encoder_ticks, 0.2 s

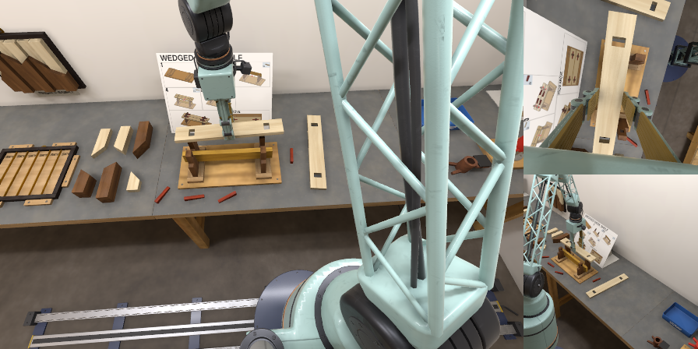R joints -27 31 122 -2 27 118, 587 277 187, 0 -2 -100, -100 -2 0, 57. Torso joints 227. Base. Camera 47 206 780, 51 -4 -86, -7 -100 0
1742,2403,3441,2024,2353,3386,57,227,0,0,2048

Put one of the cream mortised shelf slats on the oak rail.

1734,2416,3440,2051,2333,3383,47,227,0,0,2048
